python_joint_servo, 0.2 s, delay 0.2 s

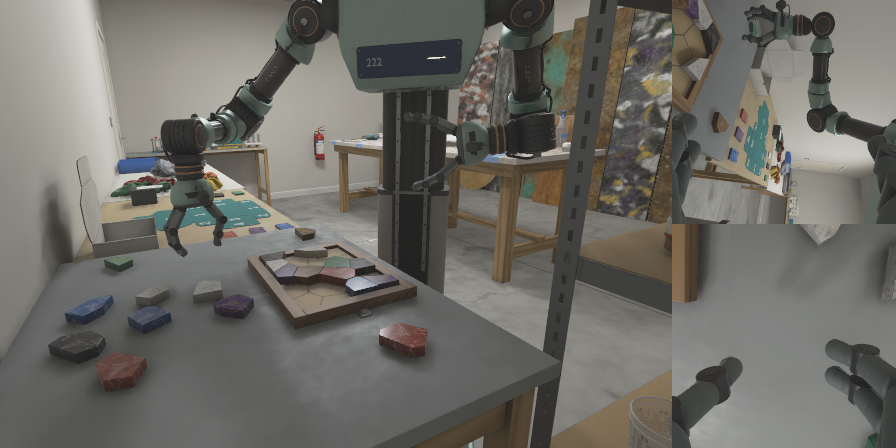R joints -13 46 106 44 -88 44, 361 -427 65, 0 0 -100, 84 -55 -1, 64, tips 0 -41 146, 12 40 146, -12 40 146. L joints -41 11 134 89 -83 92, 202 28 252, 0 -99 -15, -4 -15 99, 126, tips 0 75 145, 12 -74 147, -12 -74 147. Torso joints 859. Base. Camera 1050 97 328, -92 -27 -27, -28 96 -3
right.servo_j([-0.228, 0.795, 1.843, 0.774, -1.540, 0.772])
right.gripper.move(0.064)
right.move_thumb(0.000, -0.041, 0.146)
right.move_index(0.012, 0.040, 0.146)
right.move_middle(-0.012, 0.040, 0.146)
left.servo_j([-0.717, 0.192, 2.346, 1.559, -1.441, 1.601])
left.gripper.move(0.126)
left.move_thumb(0.000, 0.075, 0.145)
left.move_index(0.012, -0.074, 0.147)
left.move_middle(-0.012, -0.074, 0.147)
torso.move(0.859)
base.move(0.000, 0.000, 0.000)

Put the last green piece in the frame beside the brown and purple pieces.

right.servo_j([-0.178, 1.004, 1.500, 1.018, -1.355, 0.454])
right.gripper.move(0.065)
right.move_thumb(0.000, -0.042, 0.146)
base.move(0.000, 0.000, -0.001)
